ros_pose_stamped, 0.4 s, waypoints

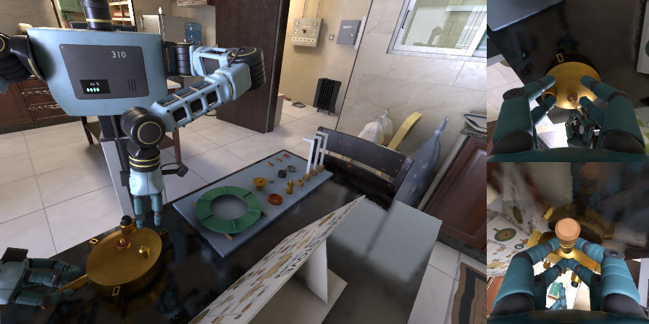R 494 -131 818, -5 78 -63, -88 -33 -34, 15, tips 19 -16 130, 19 15 130, -19 5 131, -19 -5 131. L 447 44 911, 2 -11 -99, 100 4 1, 36, tips 19 26 131, 19 -26 131, -19 -26 131, -19 26 131. Base. Camera 892 78 1302, -78 37 -51, 40 92 5
right_pose: {position: {x: 0.4945, y: -0.1313, z: 0.8182}, orientation: {x: -0.780, y: 0.453, z: 0.242, w: 0.358}}
right_gripper: {position: 0.0146}
right_thumb: {thumb_x: 0.0186, thumb_y: -0.0163, thumb_z: 0.1302}
right_index: {index_x: 0.0186, index_y: 0.0145, index_z: 0.1301}
right_middle: {middle_x: -0.0186, middle_y: 0.0051, middle_z: 0.1307}
right_ring: {ring_x: -0.0186, ring_y: -0.0052, ring_z: 0.1308}
left_pose: {position: {x: 0.4469, y: 0.0438, z: 0.9111}, orientation: {x: 0.693, y: 0.719, z: -0.035, w: 0.044}}
left_gripper: {position: 0.0359}
left_thumb: {thumb_x: 0.0186, thumb_y: 0.0261, thumb_z: 0.1314}
left_index: {index_x: 0.0186, index_y: -0.0260, index_z: 0.1311}
left_middle: {middle_x: -0.0186, middle_y: -0.0259, middle_z: 0.1311}
left_ring: {ring_x: -0.0186, ring_y: 0.0262, ring_z: 0.1310}
base: {forward: 0.0000, left: 0.0000, turn_left: 0.000}

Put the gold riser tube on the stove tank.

right_pose: {position: {x: 0.4945, y: -0.1310, z: 0.8182}, orientation: {x: -0.780, y: 0.453, z: 0.242, w: 0.357}}
right_gripper: {position: 0.0000}
right_thumb: {thumb_x: 0.0182, thumb_y: -0.0035, thumb_z: 0.1251}
right_index: {index_x: 0.0216, index_y: -0.0075, index_z: 0.1191}
right_middle: {middle_x: -0.0186, middle_y: -0.0166, middle_z: 0.1185}
right_ring: {ring_x: -0.0186, ring_y: 0.0166, ring_z: 0.1186}
left_pose: {position: {x: 0.4156, y: 0.2099, z: 0.9148}, orientation: {x: 0.652, y: 0.756, z: -0.041, w: 0.051}}
left_gripper: {position: 0.0356}
left_thumb: {thumb_x: 0.0186, thumb_y: 0.0256, thumb_z: 0.1313}
left_index: {index_x: 0.0186, index_y: -0.0261, index_z: 0.1310}
left_middle: {middle_x: -0.0186, middle_y: -0.0264, middle_z: 0.1310}
left_ring: {ring_x: -0.0186, ring_y: 0.0263, ring_z: 0.1309}
base: {forward: -0.0001, left: -0.0001, turn_left: 0.000}
